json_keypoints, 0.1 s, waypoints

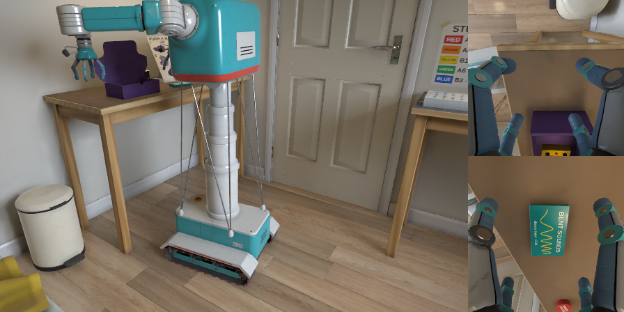R 435 -299 905, 1 -1 -100, 29 -96 1, 126, tips 0 -73 123, 72 0 123, 0 73 123, -73 0 123. L 522 235 923, 1 0 -100, 83 56 1, 90, tips 0 51 123, 51 0 123, 0 -52 123, -52 0 123. Base. Camera -654 1260 1133, 39 -84 -38, -91 -42 0
{"right": {"points": [434.4, -297.5, 1025.2, 413.8, -229.2, 904.2, 456.5, -368.9, 906.2], "thumb": [0.0, -72.8, 123.3], "index": [72.4, 0.0, 123.3], "middle": [0.0, 73.1, 122.9], "ring": [-72.9, 0.0, 123.3]}, "left": {"points": [520.9, 234.3, 1043.5, 567.5, 265.8, 924.1, 477.0, 203.8, 922.9], "thumb": [0.0, 51.5, 123.3], "index": [51.3, 0.0, 122.9], "middle": [0.0, -51.6, 123.0], "ring": [-51.8, 0.0, 123.5]}, "base": [0.0, 0.0, 0.000]}

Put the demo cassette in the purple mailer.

{"right": {"points": [429.0, -317.5, 1023.8, 409.6, -249.0, 902.7, 449.8, -389.4, 904.9], "thumb": [0.0, -72.5, 123.3], "index": [72.3, 0.0, 123.1], "ring": [-72.2, 0.0, 123.2]}, "left": {"points": [521.0, 234.2, 1043.4, 567.8, 265.9, 924.1, 476.9, 203.7, 922.8], "thumb": [0.0, 51.6, 123.2], "index": [51.4, 0.0, 122.8], "middle": [0.0, -51.0, 123.8], "ring": [-51.5, 0.0, 123.1]}, "base": [0.3, 0.0, 0.000]}
